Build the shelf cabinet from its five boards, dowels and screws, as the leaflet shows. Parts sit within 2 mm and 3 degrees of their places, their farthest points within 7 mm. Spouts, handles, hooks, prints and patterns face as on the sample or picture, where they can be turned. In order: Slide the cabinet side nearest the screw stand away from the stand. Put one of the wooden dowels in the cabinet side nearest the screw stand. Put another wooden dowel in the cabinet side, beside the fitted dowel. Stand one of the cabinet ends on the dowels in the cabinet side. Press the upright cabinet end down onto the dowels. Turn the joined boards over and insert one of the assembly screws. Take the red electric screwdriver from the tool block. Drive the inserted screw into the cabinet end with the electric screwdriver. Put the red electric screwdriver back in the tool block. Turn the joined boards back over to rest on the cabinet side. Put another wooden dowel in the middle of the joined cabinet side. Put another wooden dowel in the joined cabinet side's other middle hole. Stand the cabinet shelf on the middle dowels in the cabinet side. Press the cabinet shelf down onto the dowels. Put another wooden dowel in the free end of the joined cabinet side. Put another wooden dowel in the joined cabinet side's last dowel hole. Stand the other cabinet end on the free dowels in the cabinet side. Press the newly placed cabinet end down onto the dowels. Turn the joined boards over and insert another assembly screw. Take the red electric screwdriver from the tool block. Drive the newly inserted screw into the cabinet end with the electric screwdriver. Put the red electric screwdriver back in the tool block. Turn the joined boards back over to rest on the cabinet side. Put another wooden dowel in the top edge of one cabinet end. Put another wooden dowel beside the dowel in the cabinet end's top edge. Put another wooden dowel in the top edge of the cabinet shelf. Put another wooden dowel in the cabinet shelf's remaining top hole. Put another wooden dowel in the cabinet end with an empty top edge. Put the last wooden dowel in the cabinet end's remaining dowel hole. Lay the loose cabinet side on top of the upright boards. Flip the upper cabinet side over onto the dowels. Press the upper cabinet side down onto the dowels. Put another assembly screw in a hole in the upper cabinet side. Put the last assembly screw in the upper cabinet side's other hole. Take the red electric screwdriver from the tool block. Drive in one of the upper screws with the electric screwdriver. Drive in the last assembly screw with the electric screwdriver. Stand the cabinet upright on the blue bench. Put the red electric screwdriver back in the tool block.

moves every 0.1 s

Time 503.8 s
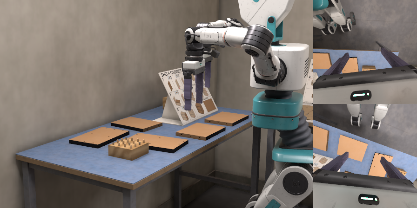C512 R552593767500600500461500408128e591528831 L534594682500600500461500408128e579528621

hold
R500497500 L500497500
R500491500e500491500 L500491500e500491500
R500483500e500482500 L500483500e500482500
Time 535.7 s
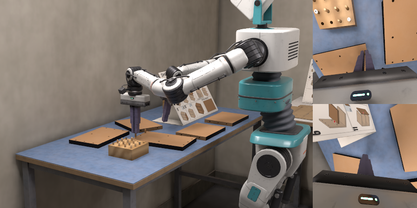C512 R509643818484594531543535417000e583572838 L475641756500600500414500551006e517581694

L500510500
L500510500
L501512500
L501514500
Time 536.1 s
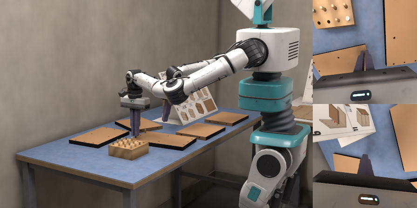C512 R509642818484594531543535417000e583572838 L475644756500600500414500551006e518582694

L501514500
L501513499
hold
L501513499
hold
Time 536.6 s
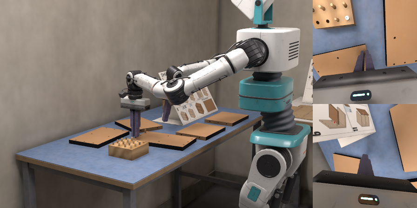C512 R510642818484594531543535417000e583572838 L475645756499600500414499551006e518582694

R499500500500499499540
R500499499500494498540 L500509499
R503498498500489496540 L500505499
R506496497500482493540 L500502500
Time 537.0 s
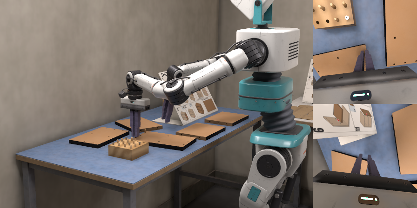C512 R511642817485594529554533423032e583571839 L475645756500600500414500551006e518582694

R509494496499475491540 L500499500500500500512
R511493495499471490540 L500498500
R511493495500470490540 L500497500
R511493494500470491540 L500489500
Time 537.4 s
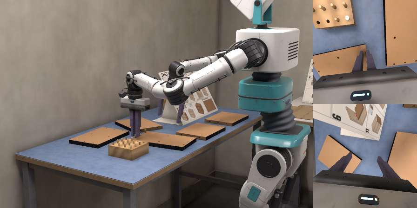C512 R515639815488597522586522454111e585568843 L475644756500600500414500551018e518582694

R512493494499470491527 L502483500500499500540
R512494494498470491500 L511487502500495500540
R512496494498469492500 L522494505500490500540
R511499494498469494500e505494509 L536499509500484499540
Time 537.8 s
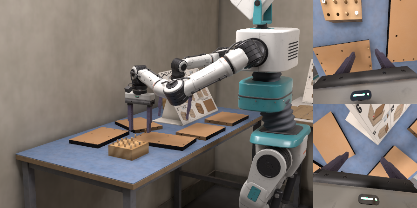C512 R521636812491599515600509499128e587566847 L482639757499600500409499541089e518582692

R511502494498469494500e505494508 L548501511500479499540
R512504494498469494500 L556502513500476500530e509515497
R513506493497469495500 L558501514500474500500e503505498
R512507494497469496500 L559502514499474499500e497496500
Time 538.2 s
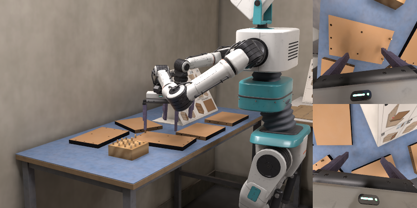C512 R526638809494600507589503545128e589564850 L507640763498600500400498505128e521588691

R512507494497469496500 L559502514500474498500e496495505
R512507495497470495500 L560502513500473498500e498498510
R511506494497473495500 L560501514500473499500e499499517
R508505496498480497500 L560501515500474499500e498496522
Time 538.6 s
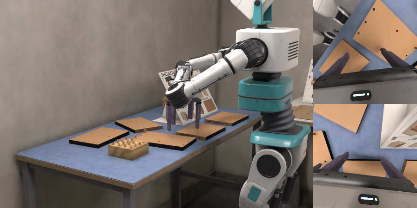C512 R531641807498600501562500578128e591565852 L533640769499600500406499465128e520587695

R505503498499486498500 L560502514500474499500e498496527
R503501499499493499500 L559502513500473499500e501497532
L558501513500474499500e504498536
R500500500 L556501513500475499500e507498538
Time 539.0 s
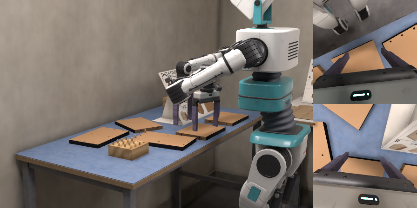C512 R532642807500600500555500584128e591565852 L559641775499600500427499432128e521585709

L551501512500477499500e510500536
L538501509500483499500e508499528
L525501506500489499500e504495519
L512500503500494499500e501496509
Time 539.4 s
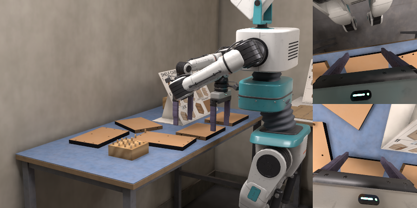C512 R532642807500600500555500584128e591565852 L574641778499600499445499417128e525584723

L504500501e500499502
hold
hold
R501507500 L497507502
R502515501 L497514503
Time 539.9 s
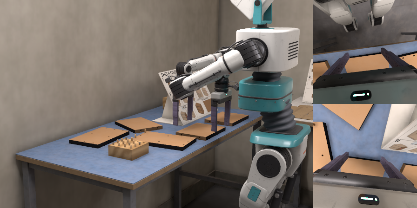C512 R532643807499600500555500584128e591565852 L574643779500600499445499416128e525584723

R501519501 L498518502
R501517500 L499518501
R502513498 L498514502501500500500
R504508497499499499500 L496508503501500501500
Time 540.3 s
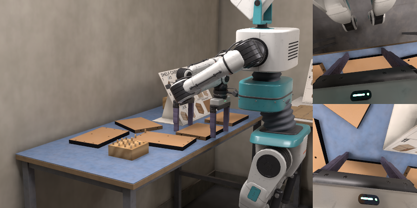C512 R533650807500600500555500584128e592569851 L573650779500600500445500416128e526587722

R507504495 L493504504501500501500
R509501494499500499500 L492500506501501501500
R510499494499500498500 L489499507502501502500
R513498491 L487497509502500503500
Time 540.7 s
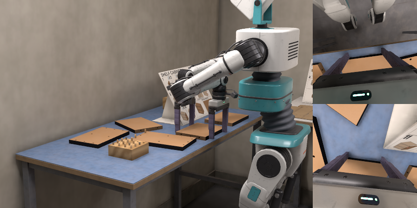C512 R534651806500600500555500583128e593570852 L572651780500600500445500417128e526587721

R513490489498498497500 L486489509
R512483489497499496500 L484480508502501504500
R509480489496503496500 L478476503502505505500
R506481489495508497500 L471478499501510506500
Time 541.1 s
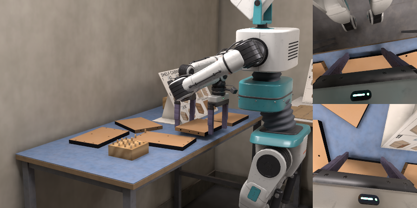C512 R534645807498600500557501582128e593567854 L572646780500600499443499418128e524584722

R503486489493514499500 L463482494500516507500
R501489489492517500500 L458486492500519508500e482474486
R499491487492518501500 L456487493500520508500
R498490485491518502500e504500504 L455486494500521508500
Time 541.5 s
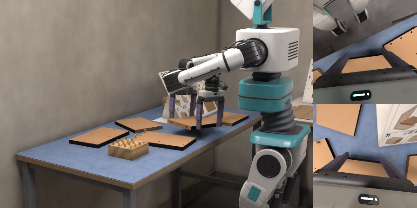C512 R530638808491600497578509562128e595566856 L558640772493600494422491438128e517575716

R497490482491518503500e505500504 L455485495501521509500
R495489480491517505500 L456485496501520510500
R493488478490516508500 L456484497501520512500
R491487476490515510500 L456483499500519513500
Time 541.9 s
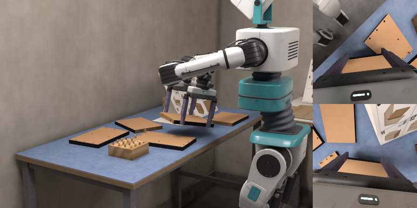C512 R525634808479598496591521536128e598566858 L541635765479598493409478464128e513566708

R488486475491514512500 L457483500500518514500
R486486473491512514500 L457482501501518516500
R484485472492511516500 L459482501502517517500
R483485472493510517500 L461482502503517517500
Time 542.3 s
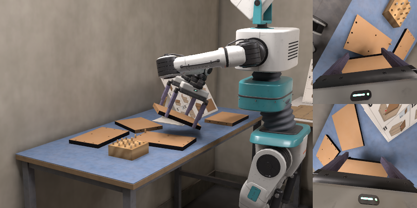C512 R519629806461592497591539515128e600568859 L525630760460592494410460486128e510558701

R483485471494509518500 L463483503503516518500
R482484471495508519500 L465483503504515518500
R482484471496507520500 L466483504504515519500
R482484471498506520500 L468484505505515519500e500489481
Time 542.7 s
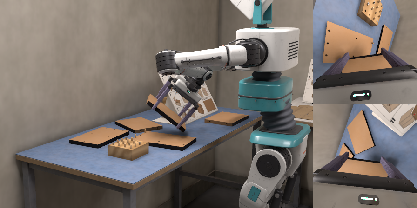C512 R510623801436576507576565496128e599574856 L507623755435575504425434504128e509553692

R482484471499505520500 L470484505505515519500e501491479
R481484471500505521500 L471484505506514519500e502493478
R481485471501504521500 L473485506506514519500
R481485472502504521500 L475484507507514519500e506505473
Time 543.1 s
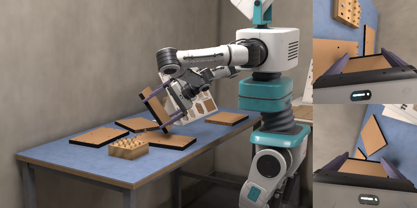C512 R502618797418554521553584490128e595582847 L492618752417553519448415510128e510551682

R482484472503503520500 L477484508507514519500e509513467
R482485472505503520500 L478485508507514518500e512515465
R482486472506503520500 L479485508508514519500e514516466
R482486472506502520500 L480485508508514519500e515516471
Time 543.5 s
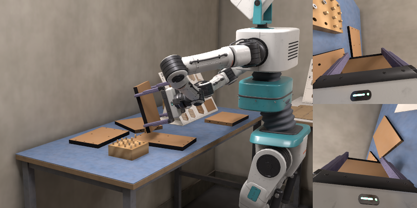C512 R495613792410526536525597493128e590588834 L479613749409526533475403507128e516558667

R483488473506502518500 L483486508507513518500e513514478
R484491475506501516500 L487489510506512516500e508510488
R488499478504499510500 L494498512504510511500e505511495
R493506481503497505500 L502506513502508506500e503512500
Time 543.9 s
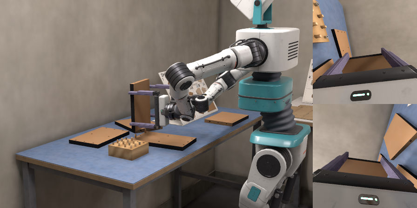C512 R489611789411503545503600499128e587592821 L470610747409503542497400501128e520563660

R496504483 L507504514e501508502
hold
L509497515
hold
R496497484 L509498515
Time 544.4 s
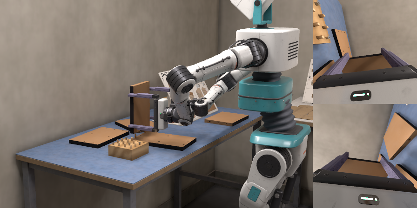C512 R489613788411500546500600500128e587593819 L469613747410500543500400500128e521565660

R497499484501496500500 L509500515500507500500
R498502484 L509503515
R498504484 L509505515500507500500
R497504484501496500500 L509506515
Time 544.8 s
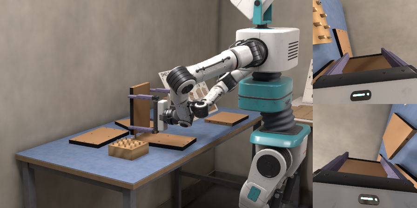C512 R489615788411500546500600500128e587594818 L469614747410500544500400500128e521566660

R497504484 L509506515
R496504484 L509505515
R496505484 L509506515
R496506484501495499500 L509507515
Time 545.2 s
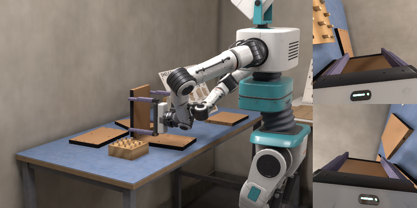C512 R490618788412499547499600500128e588595816 L469617747411499545501400500128e521568661

hold
R496503484 L509504515
hold
hold
R498502490 L505503509499505500460
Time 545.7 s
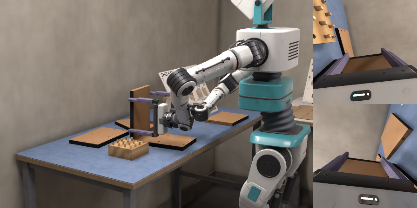C512 R490618788412499547499600500128e588595816 L469618747411499545501400500128e521568661

R501501496500496499500 L502502504500504500460
R504500502500498499500 L498501498500503500460
R506498508500500500500 L495496492500501500460
R508493512501501500500 L495489490500499500460
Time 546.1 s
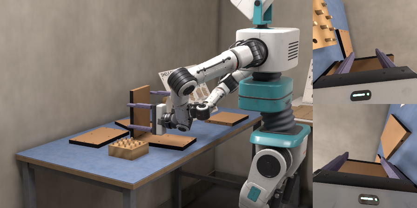C512 R492618790411500546500600500128e589595819 L468617745411500546500400500073e522567659

R510486510500501500500e500494515 L497480494500499500460e502486490
R515476510e500491520 L498466497500500500460e504480485
R518469509e502490523 L499453498500500500460e508477479
R516472508 L499443499500499500477e512476476
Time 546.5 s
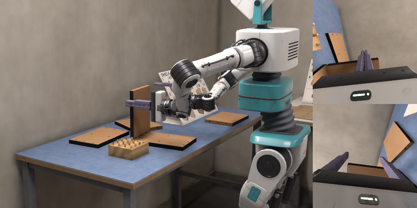C512 R498607794411501546501600500128e590592828 L467600743411500545500400500000e524559652

R512479506 L499441499e513477479
R506489503 L500450501
L502462505
L505478516
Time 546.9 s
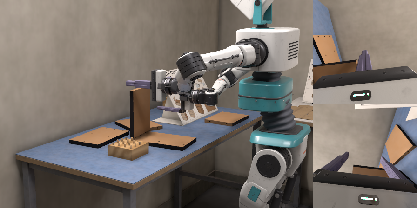C512 R501603795411500546500600500128e590590832 L467580745411500545500400500000e528551645

L508491529
L512499542
L515503549e468508554
L514505542
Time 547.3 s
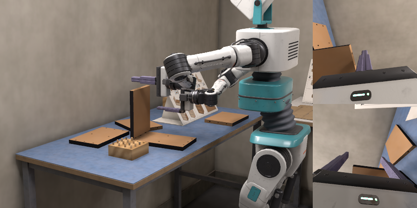C512 R501603795411500547500600500128e590590832 L473580763411500545500400500000e517554662

L510507530
L505514515
L502520505
L500519501
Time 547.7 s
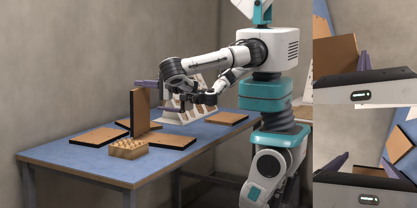C512 R501603795411500546500600500128e590590832 L475586769411500545500400500000e514558672

L500516500
L500515500e500506505
L500517500e500506506
L500524499499500498500e500507505
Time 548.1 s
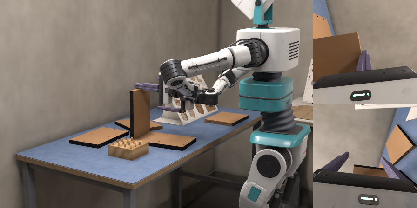C512 R501603795411500546500600500128e590590832 L475589769411497545503400498000e514561674

L500528499
L500532500
L500535499
L500535499
